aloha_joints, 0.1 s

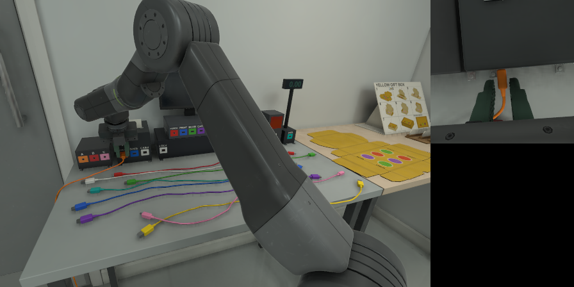R joints -35 52 57 -14 54 40, 700 318 856, 36 1 -93, 3 -100 0, 18. Torso joints 330. Base. Camera -60 242 1195, 87 -31 -39, -32 -95 3
[-0.610, 0.906, 0.990, -0.241, 0.948, 0.697, 0.16, 0.330, 0.000, 0.000, 0.000]

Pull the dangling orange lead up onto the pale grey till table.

[-0.605, 0.874, 1.010, -0.199, 0.939, 0.565, 0.16, 0.330, 0.000, 0.000, 0.000]
